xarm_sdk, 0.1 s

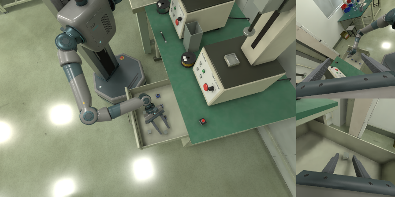R 750 -323 613, 68 -30 -67, -40 -92 0, 56. L 493 130 1242, 25 -79 -57, -91 1 -41, 128. Camera 879 -504 1721, -28 27 -92, 85 51 -11
right.set_servo_cartesian([750.2, -323.2, 612.8, 179.7, -48.0, -23.2])
right.set_gripper_position(371)
left.set_servo_cartesian([493.2, 129.9, 1242.3, -144.1, -45.7, -117.7])
left.set_gripper_position(850)

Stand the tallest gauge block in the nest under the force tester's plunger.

right.set_servo_cartesian([764.9, -330.1, 598.6, 179.8, -48.0, -23.2])
left.set_servo_cartesian([493.0, 129.8, 1242.5, -144.0, -45.7, -117.8])
